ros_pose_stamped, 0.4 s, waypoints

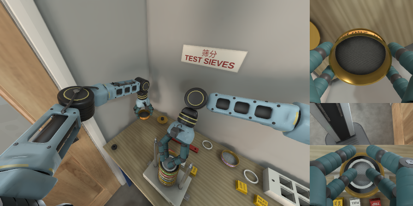R 309 18 235, -56 25 -79, 41 91 0, 12, tips 19 -14 131, 19 14 131, -19 14 131, -19 -14 131. L 612 224 119, 0 1 -100, -58 81 0, 68, tips 19 41 131, 19 -44 131, -19 -44 131, -19 41 131. Base. Camera 139 23 603, 77 20 -61, 25 -97 0
right_pose: {position: {x: 0.3092, y: 0.0181, z: 0.2355}, orientation: {x: -0.197, y: -0.925, z: -0.067, w: 0.318}}
right_gripper: {position: 0.0123}
right_thumb: {thumb_x: 0.0186, thumb_y: -0.0143, thumb_z: 0.1312}
right_index: {index_x: 0.0186, index_y: 0.0142, index_z: 0.1311}
right_middle: {middle_x: -0.0186, middle_y: 0.0139, middle_z: 0.1311}
right_ring: {ring_x: -0.0186, ring_y: -0.0140, ring_z: 0.1310}
left_pose: {position: {x: 0.6120, y: 0.2244, z: 0.1192}, orientation: {x: -0.306, y: 0.952, z: 0.002, w: 0.003}}
left_gripper: {position: 0.0683}
left_thumb: {thumb_x: 0.0186, thumb_y: 0.0408, thumb_z: 0.1310}
left_index: {index_x: 0.0186, index_y: -0.0437, index_z: 0.1312}
left_middle: {middle_x: -0.0186, middle_y: -0.0439, middle_z: 0.1312}
left_ring: {ring_x: -0.0186, ring_y: 0.0413, ring_z: 0.1313}
base: {forward: 0.0000, left: 0.0000, turn_left: 0.000}

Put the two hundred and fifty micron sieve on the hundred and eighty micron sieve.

right_pose: {position: {x: 0.3091, y: 0.0183, z: 0.2355}, orientation: {x: -0.197, y: -0.925, z: -0.067, w: 0.319}}
right_gripper: {position: 0.0126}
right_thumb: {thumb_x: 0.0186, thumb_y: -0.0138, thumb_z: 0.1313}
right_index: {index_x: 0.0186, index_y: 0.0145, index_z: 0.1312}
right_middle: {middle_x: -0.0186, middle_y: 0.0143, middle_z: 0.1313}
right_ring: {ring_x: -0.0186, ring_y: -0.0139, ring_z: 0.1313}
left_pose: {position: {x: 0.6027, y: 0.2175, z: 0.1360}, orientation: {x: -0.302, y: 0.953, z: 0.002, w: -0.003}}
left_gripper: {position: 0.0533}
left_thumb: {thumb_x: 0.0187, thumb_y: 0.0314, thumb_z: 0.1300}
left_index: {index_x: 0.0186, index_y: -0.0275, index_z: 0.1303}
left_middle: {middle_x: -0.0186, middle_y: -0.0277, middle_z: 0.1303}
left_ring: {ring_x: -0.0186, ring_y: 0.0253, ring_z: 0.1293}
